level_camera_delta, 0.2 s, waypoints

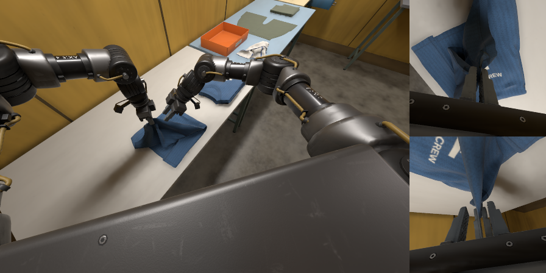R -183 510 408, -66 73 -19, 28 1 -96, 33. L -255 528 389, 0 100 0, -30 0 95, 7. Base. Head -15 60. Camera 1491, 0 87 50, 100 0 0

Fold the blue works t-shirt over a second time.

R522501487505493493500 L500500500500500500501 B500500500
